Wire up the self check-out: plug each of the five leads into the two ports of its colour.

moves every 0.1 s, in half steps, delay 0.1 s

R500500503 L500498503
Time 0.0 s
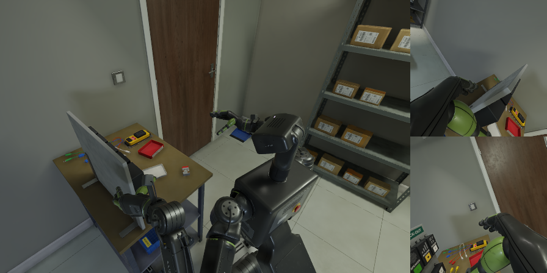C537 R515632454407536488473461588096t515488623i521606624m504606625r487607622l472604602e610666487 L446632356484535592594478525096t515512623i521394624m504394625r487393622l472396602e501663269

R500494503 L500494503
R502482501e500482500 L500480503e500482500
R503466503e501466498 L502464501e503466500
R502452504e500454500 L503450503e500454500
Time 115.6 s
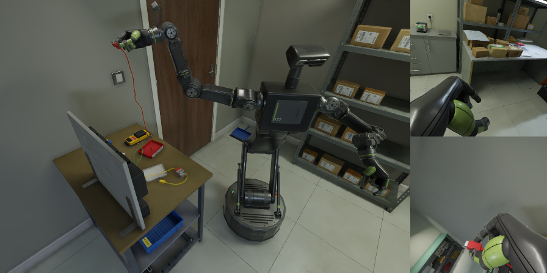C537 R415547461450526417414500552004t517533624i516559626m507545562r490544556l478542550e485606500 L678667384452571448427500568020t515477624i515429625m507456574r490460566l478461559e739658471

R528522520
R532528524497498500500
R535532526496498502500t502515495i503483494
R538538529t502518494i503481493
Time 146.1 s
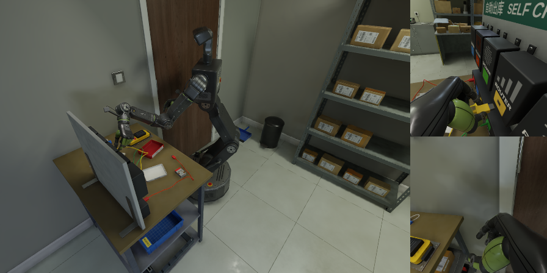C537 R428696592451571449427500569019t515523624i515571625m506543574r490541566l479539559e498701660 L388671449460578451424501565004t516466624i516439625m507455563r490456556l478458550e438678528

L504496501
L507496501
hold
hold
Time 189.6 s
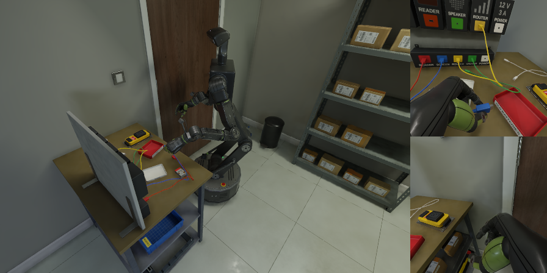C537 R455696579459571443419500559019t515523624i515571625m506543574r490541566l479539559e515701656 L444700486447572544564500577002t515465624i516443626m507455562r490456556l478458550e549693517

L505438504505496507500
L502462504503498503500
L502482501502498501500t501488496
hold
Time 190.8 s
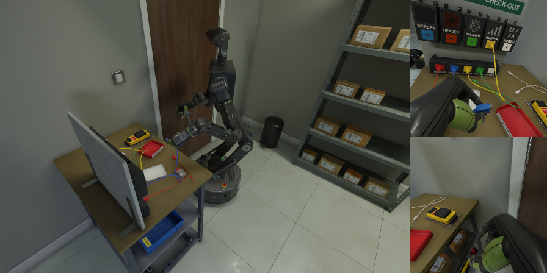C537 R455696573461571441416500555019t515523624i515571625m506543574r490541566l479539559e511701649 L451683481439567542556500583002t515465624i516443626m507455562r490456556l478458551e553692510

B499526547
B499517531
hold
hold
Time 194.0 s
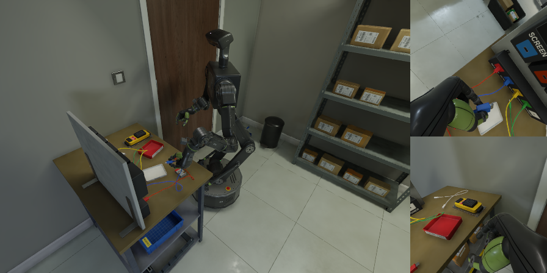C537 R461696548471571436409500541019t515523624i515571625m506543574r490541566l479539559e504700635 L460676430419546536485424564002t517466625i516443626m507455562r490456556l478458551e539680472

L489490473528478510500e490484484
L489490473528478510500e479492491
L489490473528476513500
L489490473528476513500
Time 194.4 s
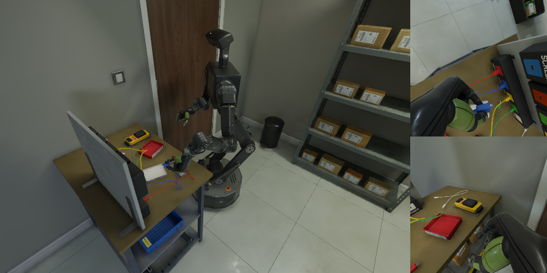C537 R461696548471571436409500541019t515523624i515571625m506543574r490541566l479539559e504701635 L458673423410533530482411542002t516466625i516443626m507455562r490456556l478458551e536677469

L489492473527476514500
L484494469526476516500
L473496460526476519500
L462496448523478516500
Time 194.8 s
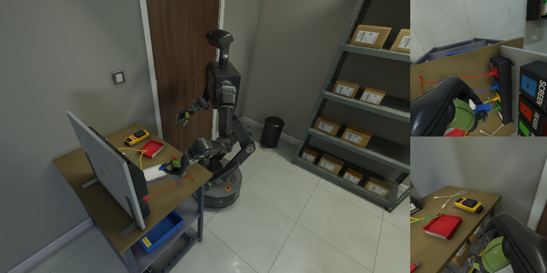C537 R461696548471571436409500541019t515523624i515571625m506543574r490541566l479539559e504701635 L454672415403517519486403520002t516466625i516443626m507455562r490456556l478458551e530677469

L451502440516484513500t502487496i502513495
L450506441508492506500t502484495i503516494
L462506458503496503500t502482493i503519492
L478500477t503479492i504521491
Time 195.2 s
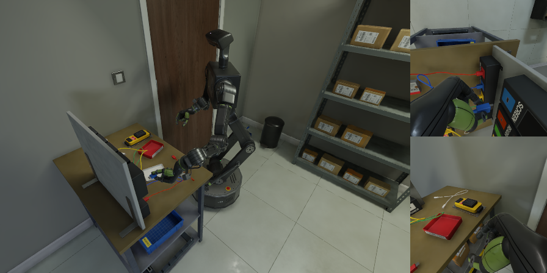C537 R461696547471571436409500541019t515523624i515571625m506543574r490541566l479539559e504701635 L445672403401506509494400506002t516465625i516443626m507455562r490456556l478458551e522671465

L494498492i504520491
Lt501488496i502513495
Li502512496
hold
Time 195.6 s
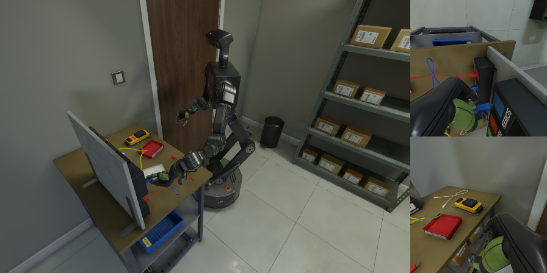C537 R461696548471571436409500541019t515523624i515571625m506543574r490541566l479539559e504701635 L442672399401506508495400506002t517465624i516443626m507455562r490456556l478458551e519668463

hold
hold
hold
L501496506
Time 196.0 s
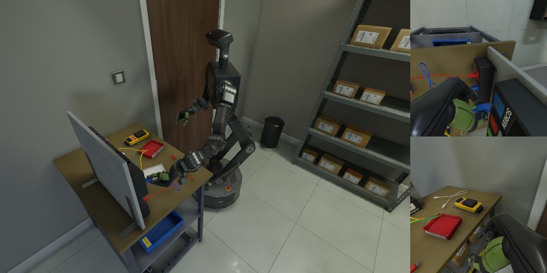C537 R461696548471571436409500541019t515523624i515571625m506543574r490541566l479539559e504701635 L442672399400506508494400506002t516465624i516443626m507455562r490456556l478458551e519668463

hold
hold
hold
hold
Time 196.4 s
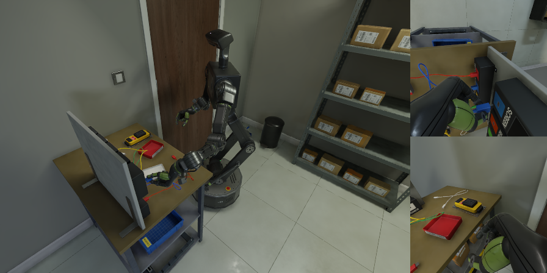C537 R461696548471571436409500541019t515523624i515571625m506543574r490541566l479539559e504701635 L442672399401506508494400506002t516465624i516443626m507455562r490456556l478458551e519668464

hold
hold
hold
L500496497500500497500
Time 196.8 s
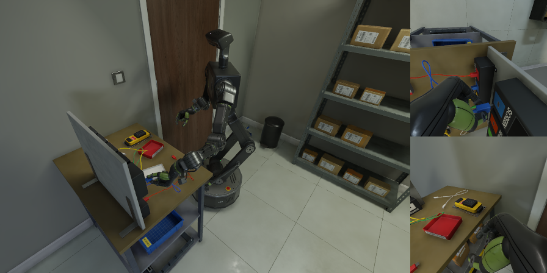C537 R461696547471571436409500541019t515523624i515571625m506543574r490541566l479539559e504701635 L442672399401506508494400506002t516465624i516443626m507455562r490456556l478458551e519668464

L498494493499498494500
L496492492
L495494491500498497500
L495496493
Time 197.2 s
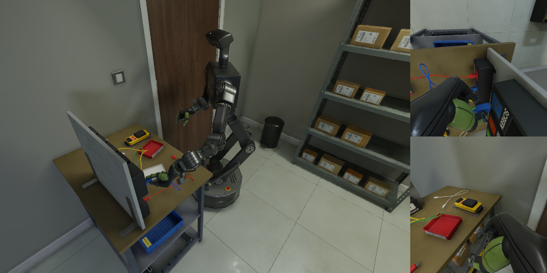C537 R461696547471571436409500541019t515523624i515571625m506543574r490541566l479539559e504701635 L441672398401508507492400506002t516465624i516443626m507455562r490456556l478458551e518666462

L494496495
L495494496503500497500
L497494497505498494500t502489497i502513495
Lt503486496i503516494
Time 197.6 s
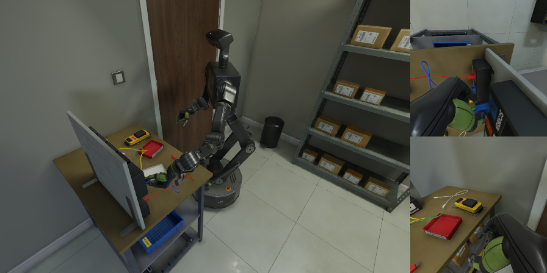C537 R461696548471571436409500541019t515523624i515571625m506543574r490541566l479539559e504701635 L440672396401510507490401505002t516465624i516443626m507455562r490456556l478458551e517664461

Lt503484495i503518493
Lt504481493i504520491
Lt504478492i504522490
Lt504476490i504525488
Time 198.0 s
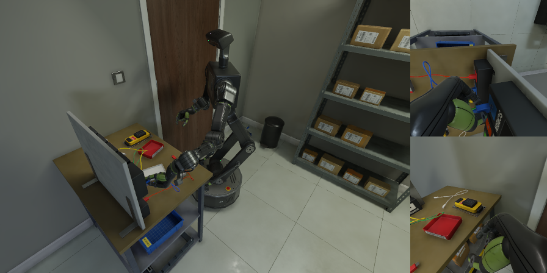C537 R461696548471571436409500541019t515523624i515571625m506543574r490541566l479539559e504701635 L440672396401512506488401503001t516465624i516443626m507455562r490456556l478458551e516662460

Lt504476490i503527487
hold
Li504526488
hold
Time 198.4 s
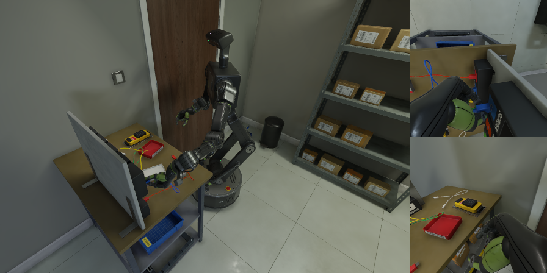C537 R461696548471571436409500541019t515523624i515571625m506543574r490541566l479539559e504701635 L440672396401512506488401503001t516465624i516443626m507455562r490456556l478458551e516662460

L497494500500500500500
L494492498501500498500
L493492496503500500500
L492492494503498500500
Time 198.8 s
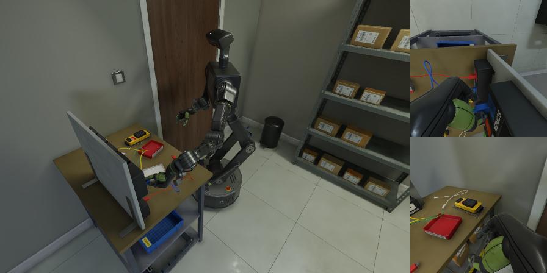C537 R461696548471571436409500541019t515523624i515571625m506543574r490541566l479539559e504701635 L439672396401513507487401502000t515464624i516442626m507455562r490456556l478458551e516661460

L492492494501498498500
hold
hold
L492494494500500500500
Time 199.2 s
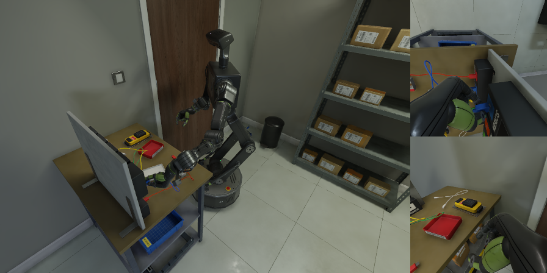C537 R461696548471571436409500541019t515523624i515571625m506543574r490541566l479539559e504701635 L439671395401514507486401501000t515464624i516442626m507455562r490456556l478458551e515660459

L489494491501500498500
Lt506477491
hold
hold
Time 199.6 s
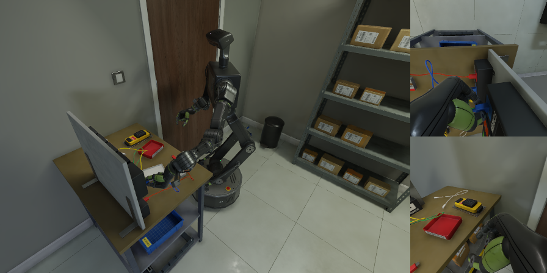C537 R461696548471571436409500541019t515523624i515571625m506543574r490541566l479539559e504701635 L439671394401515507485401499000t515463624i516442626m507455562r490456556l478458551e514657458

hold
hold
L493496496
L491498495
L489498494
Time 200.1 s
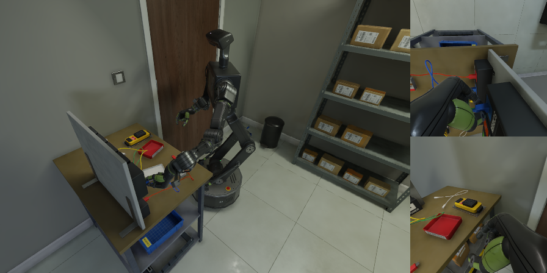C537 R461696548471571436409500541019t515523624i515571625m506543574r490541566l479539559e504701635 L439672394401515507485401500000t514463624i516442626m507455562r490456556l478458551e514657458

Lt508477491
L493496499497498503500
L497498503496498505500
L499500504495500506500
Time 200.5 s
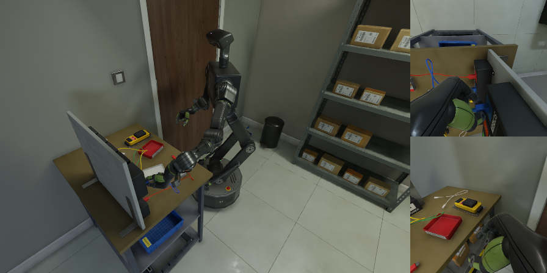C537 R461696548471571436409500541019t515523624i515571625m506543574r490541566l479539559e504701635 L439672394401514507486401500000t515464624i516442626m507455562r490456556l478458551e514658458

L501500506493500505500
L501500506
hold
L500498503
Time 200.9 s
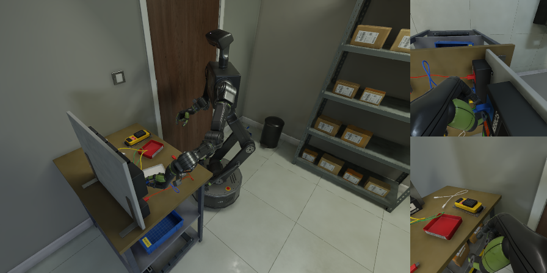C537 R461696547471571436409500541019t515523624i515571625m506543574r490541566l479539559e504701635 L439672395401512506488401504001t517465624i516443626m507455562r490456556l478458551e515661460

hold
Lt504481493i503520492
Lt501493498i501507498
Lt500501500i500499500
Lt500503500i500497500
Lt501504500i500495500
Lt500505499i499493499m500501505r500502503l500502504
Lt499504500i499495500m500501504r500504504l500501503
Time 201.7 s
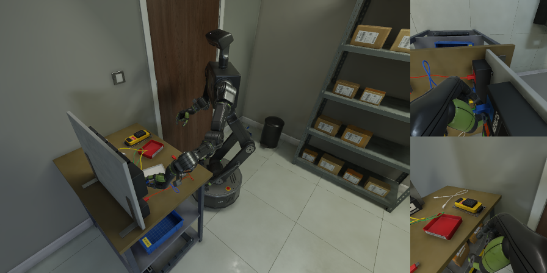C537 R461696547471571436409500541019t515523624i515571625m506543574r490541566l479539559e504701635 L439672395401512506488401503006t516468625i516440626m507455562r490456556l478458551e516661460

Lt499501500i500498500m499501508r500501504l501502506
Lm499500505r500501503l500500503
Li500501500l500500503
Lm500500502r500500502l500500502
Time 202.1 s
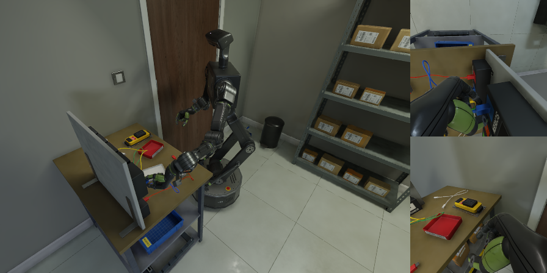C537 R461696548471571436409500541019t515523624i515571625m506543574r490541566l479539559e504701635 L439672395401512506488401503011t516471624i516435626m506456570r490459561l478460556e516661460

Lm500500502r500500502
L503496503m500500502r500500502
L513494503m500500502r500500502l501500501
L524494502m500500502r500500502
L537490499r500500502
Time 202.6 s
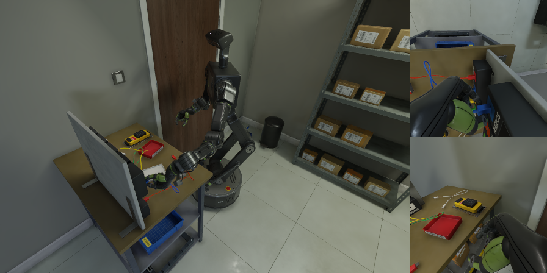C537 R460696548471571436409500541019t515523624i515571625m506543574r490541566l479539559e504701635 L440672395401512506488401503010t516471624i515436626m506456573r490459564l479460559e516662460

L541484500l500501501
L534468499
L526452500
L523434506497506497500
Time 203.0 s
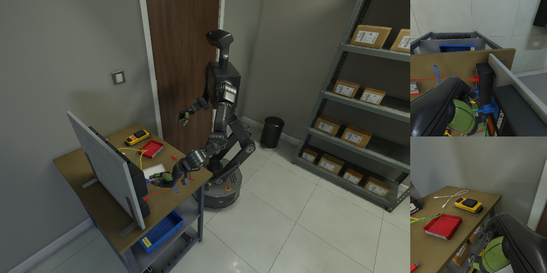C537 R461696547471571436409500541019t515523624i515571625m506543574r490541566l479539559e504701635 L447668394401512506488401503010t516471624i515436626m506456574r490459566l478461560e520663459

L526426516494512495500t500505500i500495500
L523446526488518490500i500494500
L518474535483524486500t500505500
L514492540481530485500
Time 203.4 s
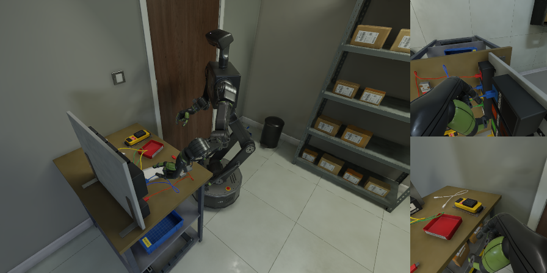C537 R461696548471571436409500541019t515523624i515571625m506543574r490541566l479539559e504701635 L452656398403518515483402511016t515475624i515431626m506456574r490459566l478461560e523658456

L511496540480530486500e523494493
L511498540479530488500e536492493
L514498540479528488500e546488491
L514496540478528489500e543488491
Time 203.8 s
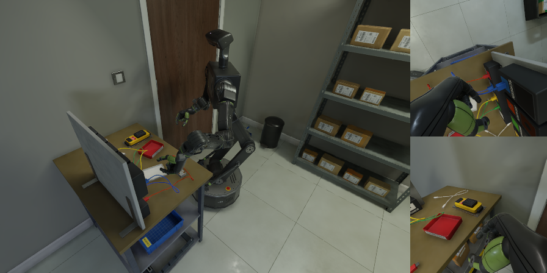C537 R461696547471571436409500541019t515523624i515571625m506543574r490541566l479539559e504701635 L455657407411532532478407530019t515476624i515430626m506456574r490459566l478461560e528657455

L511498540478530492500e539488493
L510496542478530492500e537490496
L510496542477528494500e527496499
L511498543477528494500
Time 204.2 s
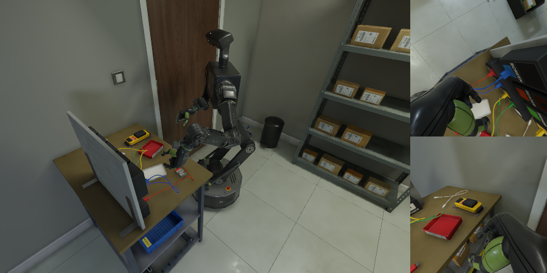C537 R461696548471571436409500541019t515523624i515571625m506543574r490541566l479539559e504701635 L457657416421544543480415550019t515476624i515430626m506456574r490459566l478461560e537654454

L513498541475530495500e523504503
L511500540474530497500e532500502
L510498542476528498500e527504504
L511498543477528499500
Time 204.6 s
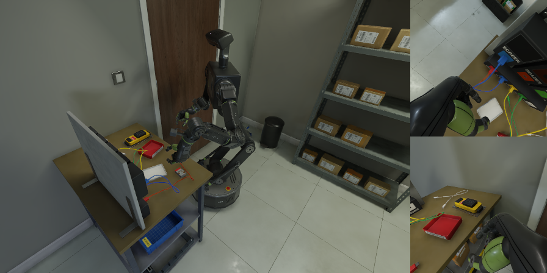C537 R461696548471571436409500541019t515523624i515571625m506543574r490541566l479539559e504701635 L460658425433555550490427567019t515476624i515430626m506456574r490459566l478461560e542655455

L511498543476530501500
L511500543475530503500
L511500543475528503500
L510500544476528504500
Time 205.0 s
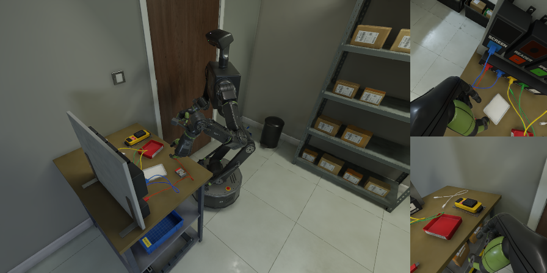C537 R461696548471571436409500541019t515523624i515571625m506543574r490541566l479539559e504701635 L463659434443564552507440580019t515476624i515430626m506456574r490459566l478461560e546659457

L510502544478528505500
L509504546477528507500
L508508548477530507500
L508512550477530509500
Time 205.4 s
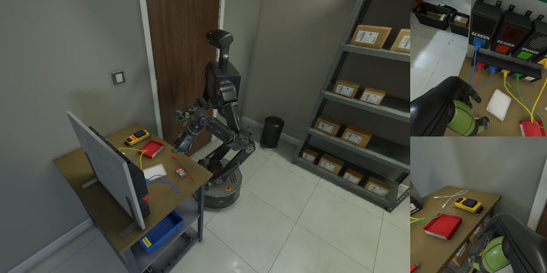C537 R461696548471571436409500541019t515523624i515571625m506543574r490541566l479539559e504701635 L465660443452571551526456586019t515476624i515430626m506456574r490459566l478461560e549664461

L507520555478528511500
L504526558480528512500
L502532561480528512500
L500544567481528513500
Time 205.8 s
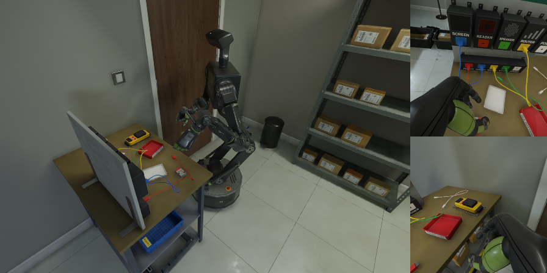C537 R461696548471571436409500541019t515523624i515571625m506543574r490541566l479539559e504701635 L466664453456575550545470584019t515476624i515430626m506456574r490459566l478461560e553672468

L496558571481528513500
L489568574484524513500
L486574571488520511500
L484580570490518510500
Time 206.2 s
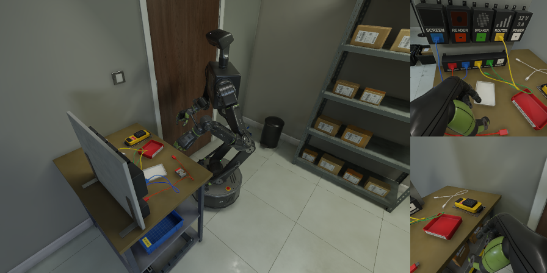C537 R461696548471571436409500541019t515523624i515571625m506543574r490541566l479539559e504701635 L465678469458578548565488575019t515476624i515430626m506456574r490459566l478461560e560682481

L486582568490516510500
L486588561492512509500
L488592552494510508500
L492592535496508505500
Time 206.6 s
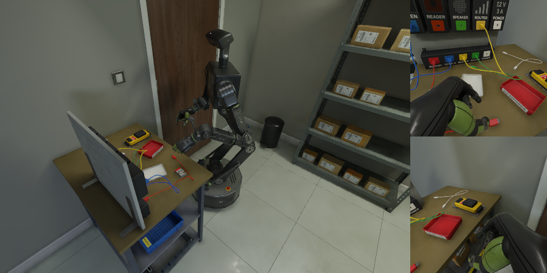C537 R461696548471571436409500541019t515523624i515571625m506543574r490541566l479539559e504701635 L462697483458578547573498568019t515476624i515430626m506456574r490459566l478461560e566689497

L496582520497506503500
L498562509
L499538504
L500516503
